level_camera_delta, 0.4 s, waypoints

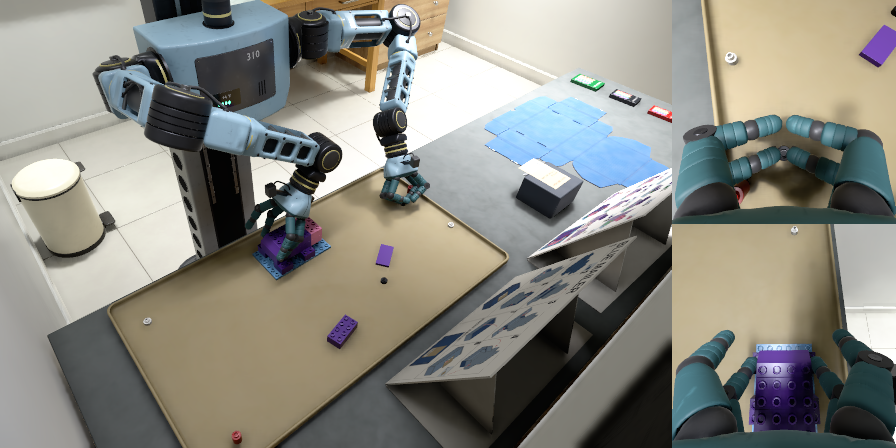R -111 722 686, -47 78 -41, -65 0 76, 102, tips 19 -59 131, 19 59 131, -19 38 135, -19 -39 135. L 224 786 884, 27 78 -57, -91 0 -42, 3, tips 19 9 109, 19 -9 109, -19 -11 110, -19 11 110. Base. Camera 805, 3 70 72, 100 -4 0

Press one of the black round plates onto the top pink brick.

R499501499500500500501t500499500i500501500m500519497r500481497 L500501500500500500498t500496498i500506496m500507496r500494496 B500500500
